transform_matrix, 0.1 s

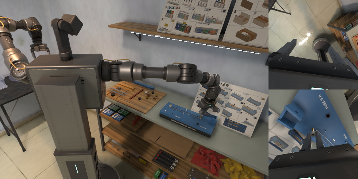R 98 -829 103, 19 7 -98, -37 93 0, 16. L 534 380 359, 0 0 -100, 0 -100 0, 110. Base. Camera -819 -331 864, 86 -2 -52, -3 -100 -1
right matrix: -0.909 -0.369 0.193 0.098 -0.362 0.929 0.073 -0.829 -0.207 -0.003 -0.978 0.103; gripper: 0.016
left matrix: 1.000 0.000 0.000 0.534 0.000 -1.000 0.000 0.380 0.000 0.000 -1.000 0.359; gripper: 0.110
base: 0.000 0.000 0.000

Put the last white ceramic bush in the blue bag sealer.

right matrix: -0.909 -0.369 0.193 0.098 -0.362 0.929 0.074 -0.829 -0.207 -0.003 -0.978 0.101; gripper: 0.013
base: 0.000 0.000 -0.001
